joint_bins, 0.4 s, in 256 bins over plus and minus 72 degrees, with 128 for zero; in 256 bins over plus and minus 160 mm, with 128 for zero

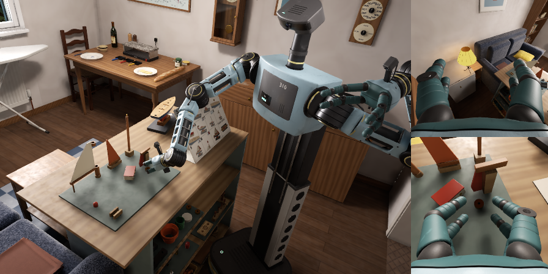R joints 63 14 -107 57 -140 91 47, 534 -265 71, 20 -74 -64, -97 -26 0, 43, tips 19 -30 131, 19 29 131, -19 29 131, -19 -30 131. L joints 117 127 -51 134 -65 72 -79, 307 410 645, 94 -10 -33, -9 -100 3, 112, tips 19 66 131, 19 -66 131, -19 -66 131, -19 66 131. Torso joints 928. Base. Camera 900 751 924, -45 -71 -54, -87 49 8

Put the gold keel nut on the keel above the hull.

125 128 127 118 127 119 125 82 128 130 128 128 126 128 128 125 128 128 130 128 128 128 128 128 128 128 128 255 128 128 128 128 128 128 128 128 128 128 128 128 128 128 128 128
